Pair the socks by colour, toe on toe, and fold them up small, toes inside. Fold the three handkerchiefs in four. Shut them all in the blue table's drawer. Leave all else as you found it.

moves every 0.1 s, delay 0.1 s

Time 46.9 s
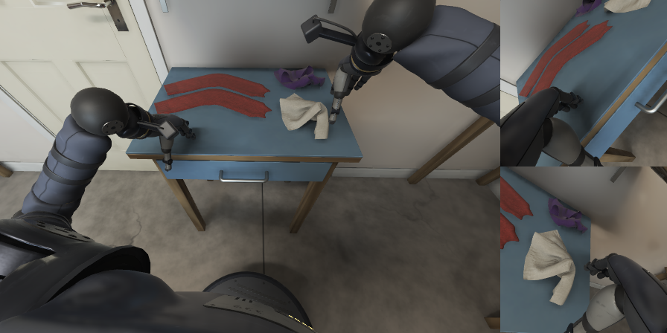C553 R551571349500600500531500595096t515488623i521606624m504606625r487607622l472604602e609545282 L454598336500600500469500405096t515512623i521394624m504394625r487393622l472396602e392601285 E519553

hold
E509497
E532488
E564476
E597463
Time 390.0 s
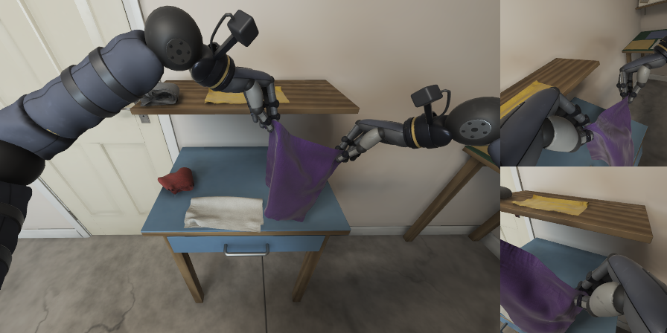C539 R559567346448585507491486599000t514540625i522552626m504550625r488547621l472549609e635562263 L513548344542591498452520415000t514462625i521449626m504452626r487453622l473451609e409542306 E500538

R516493493504503486500 L504513495499488497500
R516493493504503487500 L504514495499488498500
R512496490504504486500 L505517492499488499500
R509498488503504485500 L506520489500488499500
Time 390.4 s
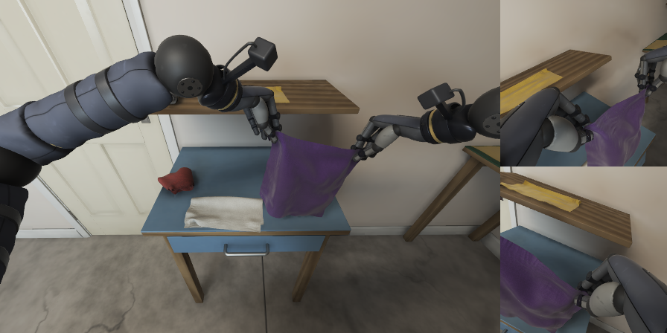C539 R565565343465593514493482598000t514540625i522552626m504550625r488547621l472549609e636560261 L515554342544590504467520408000t514462625i521449626m504453625r487453622l473451609e409543306 E500538

R507499486502504485500 L505521488500488499500
R507499486502504485500 L505521488500488499500
R507499486502504485500 L505521487500488500500
R507500488502504486500 L505519488499488500500
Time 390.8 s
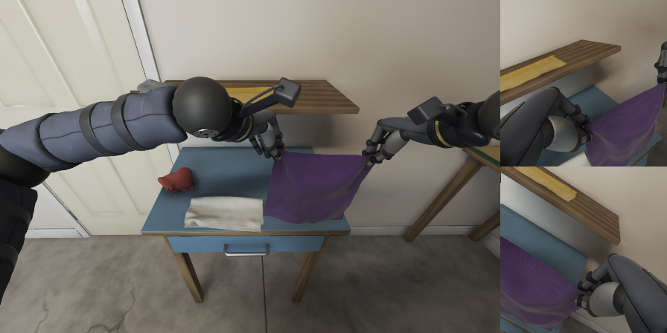C539 R569565337488597519495480598000t514541625i522552626m504550625r488547621l472549609e636558261 L517563337544589512484521404000t514462625i521449626m504453625r487453622l473451609e413544308 E500538

R504500492501503491500 L504512493
R501500497500501497500 L501504498500498500500
L499500500
hold
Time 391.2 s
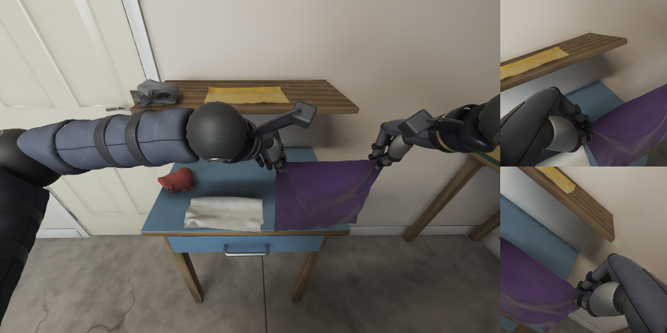C539 R571565335496598520496480598000t514541625i522552626m504550625r488547621l472549609e636557262 L518566335544589515491521403000t514462625i521449626m504453625r487453622l473451609e415545309 E500538

hold
hold
hold
hold
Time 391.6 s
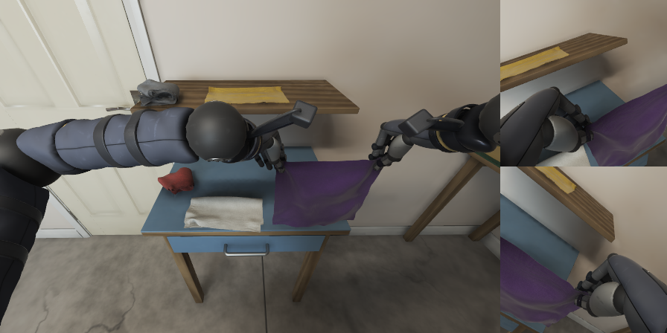C539 R571565335496598520496480598000t514541625i522552626m504550625r488547621l472549609e636557262 L518566335543589515490521403000t514462625i521449626m504453625r487453622l473451609e415545309 E500538

hold
hold
L500500500
hold
